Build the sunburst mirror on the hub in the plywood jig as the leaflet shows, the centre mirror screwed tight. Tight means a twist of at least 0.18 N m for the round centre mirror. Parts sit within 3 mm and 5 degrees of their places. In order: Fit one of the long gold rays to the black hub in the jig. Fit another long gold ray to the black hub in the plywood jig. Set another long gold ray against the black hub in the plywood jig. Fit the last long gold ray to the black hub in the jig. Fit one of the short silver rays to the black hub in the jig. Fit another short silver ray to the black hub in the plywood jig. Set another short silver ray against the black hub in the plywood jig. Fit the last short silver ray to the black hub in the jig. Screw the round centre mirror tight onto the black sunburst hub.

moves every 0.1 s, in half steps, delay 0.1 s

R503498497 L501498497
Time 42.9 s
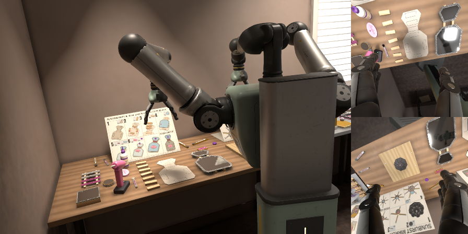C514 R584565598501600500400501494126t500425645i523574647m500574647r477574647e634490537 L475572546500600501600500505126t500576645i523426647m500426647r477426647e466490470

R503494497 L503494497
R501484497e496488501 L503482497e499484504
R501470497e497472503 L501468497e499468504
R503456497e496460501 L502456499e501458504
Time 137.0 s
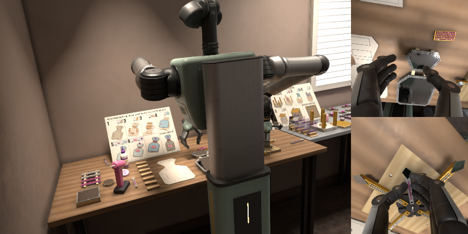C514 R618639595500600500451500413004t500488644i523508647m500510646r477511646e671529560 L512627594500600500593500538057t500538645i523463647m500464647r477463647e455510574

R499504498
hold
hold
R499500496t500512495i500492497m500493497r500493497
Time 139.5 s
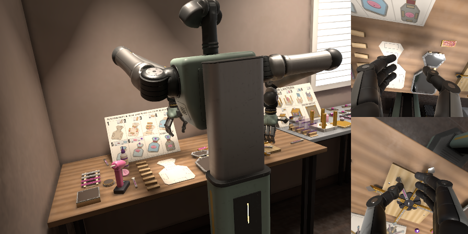C514 R622626583500600500437500422025t500478645i523520647m500520646r477520647e675522545 L489606594500600500592499539057t500538645i523463647m500464647r477463647e434495560

L399498494500498500500e441494450
L397498495
L398498497500498500500e442512448
L398500497e439526445
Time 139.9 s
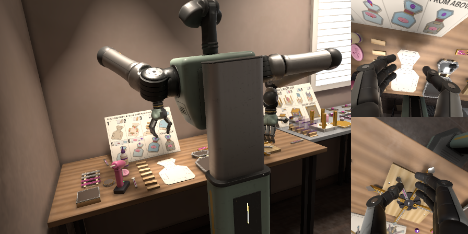C514 R622626583500600500437500422025t500478645i523520647m500520646r477520647e675522545 L466606593501600500592499540057t500538645i523463647m500464647r477463647e420494549

L396500497501498502500e444532445
L396498497501498502500e451530447
L398498497500498500500
L398498497500498500500
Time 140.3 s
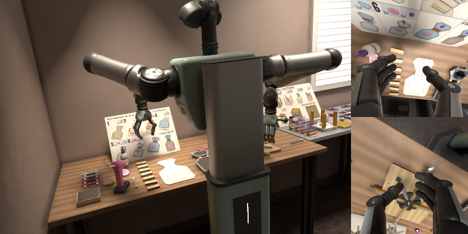C514 R622626583500600500437500422025t500478645i523520647m500520646r477520647e675522544 L447606593500600500591499541057t500538645i523463647m500464647r477463647e408500537

L398498497501498502500e474514460
L398498497501498502500e475524464
L396500497
L396500497500498500500
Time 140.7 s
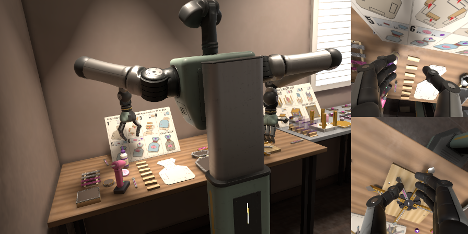C514 R622626583500600500437500422025t500478645i523520647m500520646r477520647e675522544 L421606592500600500591500543057t500538645i523463647m500464647r477463647e401504527

L398500497500496500500
L399500496
L400500498501498502500
L399500496501498502500
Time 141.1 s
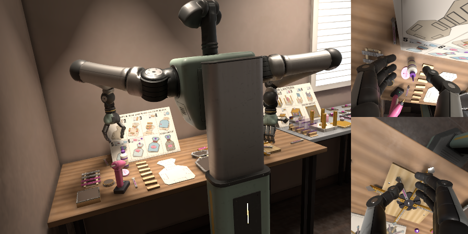C514 R622626583500600500437500422025t500478645i523520647m500520646r477520647e675522544 L399606592501600500590499544057t500538645i523463647m500464647r477463647e399506523

L398506497
L401520500501498502500
L413538498
L432556498501498502500
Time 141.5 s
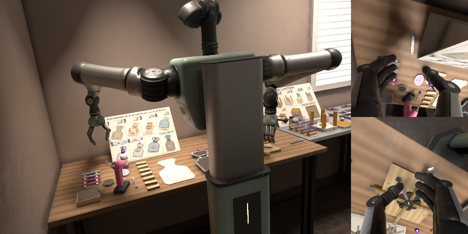C514 R622626583500600500437500422025t500478645i523520647m500520646r477520647e675522544 L377608591501600500589499545057t500538645i523463647m500464647r477463647e399509525

L453568497
L472566497
L489556498
L497538499
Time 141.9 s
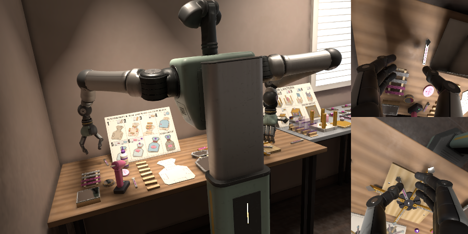C514 R622626583500600500437500422025t500478645i523520647m500520646r477520647e675522544 L365622591500600500589500546057t500538645i523463647m500464647r477463647e401518532

L502522499
L499508498
hold
hold
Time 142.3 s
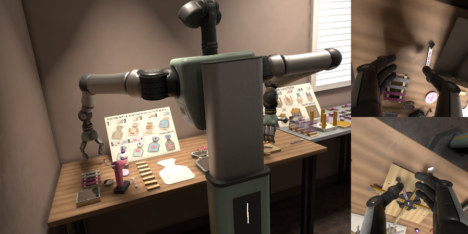C514 R622626583500600500437500422025t500478645i523520647m500520646r477520647e675522544 L365628591500600500589500546057t500538645i523463647m500464647r477463647e402522533

hold
L502498499
hold
L504498499
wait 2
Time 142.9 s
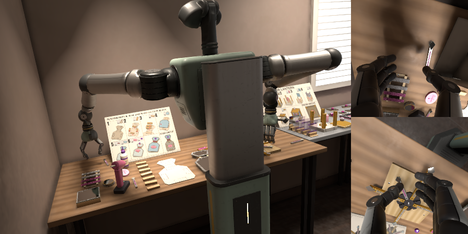C514 R622626583500600500437500422025t500478645i523520647m500520646r477520647e675522544 L365628591500600500589500546057t500538645i523463647m500464647r477463647e402522533

hold
L504502505
L504506513499498498500
L506514525
L508518535500498500500
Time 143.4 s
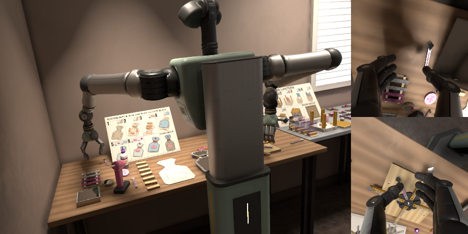C514 R622626583500600500437500422025t500478645i523520647m500520646r477520647e675522544 L365628593500600500589500546057t500538645i523463647m500464647r477463647e403523535

L508520537
L507518533
L506512523
L504504513502498499500
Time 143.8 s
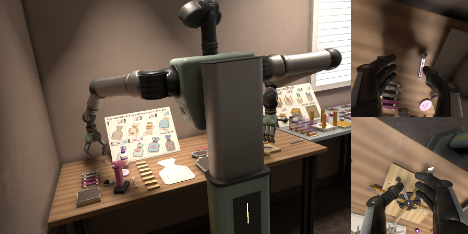C514 R622626583500600500437500422025t500478645i523520647m500520646r477520647e675522544 L367633601500600500588500547057t500538645i523463647m500464647r477463647e409529545

L501502504
hold
hold
L501498497
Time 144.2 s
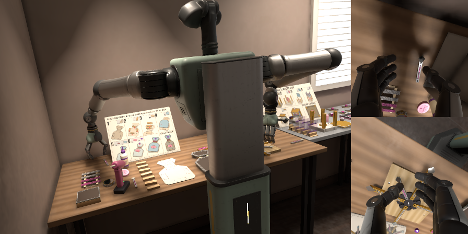C514 R622626583500600500437500422025t500478645i523520647m500520646r477520647e675522544 L367634603501600500588499548057t500538645i523463647m500464647r477463647e411531547

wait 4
L501498496
L498498494
hold
hold
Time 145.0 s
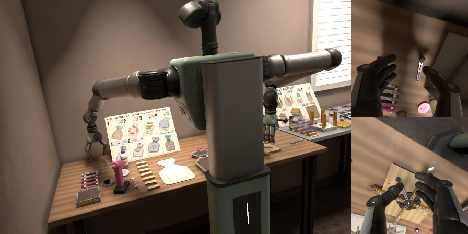C514 R622626583500600500437500422025t500478645i523520647m500520646r477520647e675522544 L367634602501600500588499548057t500538645i523463647m500464647r477463647e411531547

hold
L508504493
L515512489
L526524483498502501500
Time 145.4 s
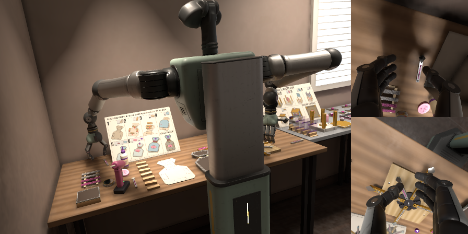C514 R622626583500600500437500422025t500478645i523520647m500520646r477520647e675522544 L368635602501600500588499548057t500538645i523463647m500464647r477463647e411531546

L531532479
L522532484
L511528490t500498500i500502500m500502500r500502500
L505524496t500495500i500505500m500505500r500505500
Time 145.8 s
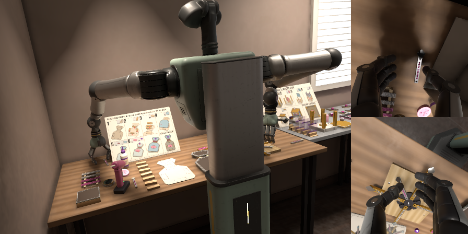C514 R622626583500600500437500422025t500478645i523520647m500520646r477520647e675522544 L372641599500600499588500547057t500538645i523463647m500464647r477463647e408532542

L501518497
Lt500495500i500505500m500505500r500505500
Lt500495500i500505500m500505500r500506500
Lt500495500i500505500m500505500r500506500
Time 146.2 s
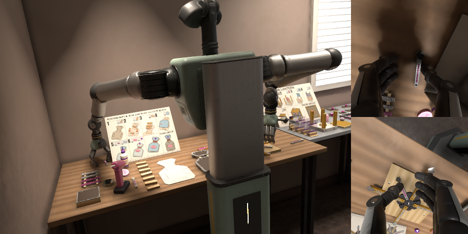C514 R622626583500600500437500422025t500478645i523520647m500520646r477520647e675522544 L372644598500600499588501547048t500534645i523467647m500468647r477468647e408534543

L504504499t500495500i500505500m500506500r500506500
L504504499502502499500t500495500i500505500m500506500r500506500
Lt500495500i500505500m500506500r500506500
Lt500495500i500505500m500506500r500506500
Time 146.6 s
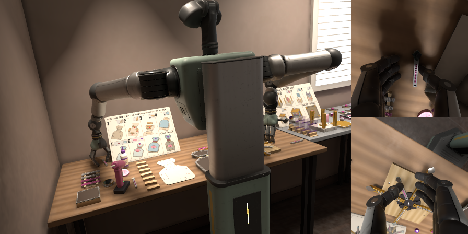C514 R622626583500600500437500422025t500478645i523520647m500520646r477520647e675522545 L372644598499600500588501547039t500529645i523471647m500472647r477475647e408534543

L503504497499500498500t500495500i500505500m500506500r500506500
Lt500495500i500505500m500506500r500506500
Lt500495500i500505500m500506500r500506500
L501504497t500495500i500505500m500506500r500506500
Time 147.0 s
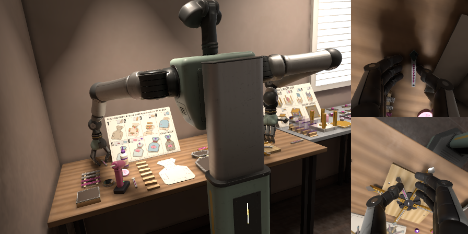C514 R622626583500600500437500422025t500478645i523520647m500520646r477520647e675522544 L372644599499600499588501547030t500524645i523476647m500477647r477480647e408534543

Lt500495500i500505500m500506500r500506500
Lt500495500i500505500m500506500r500506500
Lt500495500i500505500m500506500r500506500
Lt500495500i500505500m500506500r500506500
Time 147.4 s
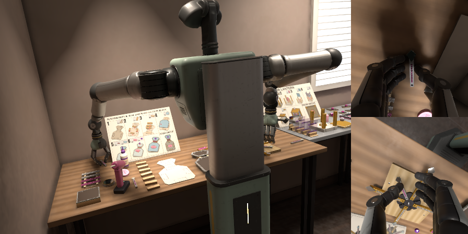C514 R622626583500600500437500422025t500478645i523520647m500520646r477520647e675522544 L373644599499600500588501547018t500519645i523482647m500484647r477487647e408534543

Lt500495500i500505500m500506500r500506500
Lt500494500i500505500m500506500r500506500
Lt500494500i500505500m500506500r500505500
Lt500499500i500506500m500506500r500501500
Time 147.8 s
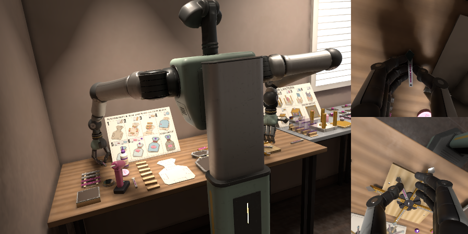C514 R622626583500600500437500422025t500478645i523520647m500520646r477520647e675522544 L373644599500600500588500547008t500515646i523487647m500490647r477492647e408534543

Lt500494497i500503499m500503498r500504498
Lt500484492i500507496m500508496r500509495
Lt500474486i500510494m500511493r500514493
Lt500473485i500512494m500513494r500514493
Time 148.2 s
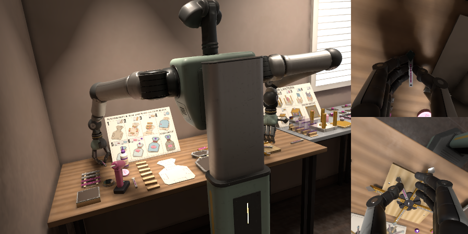C514 R622626583500600500437500422025t500478645i523520647m500520646r477520647e675522544 L373644599500600500588500547005t500515645i523489646m500492647r477494647e408534543

Lt500474486
Lt500475487
hold
L500500494
L498492494
L495478497
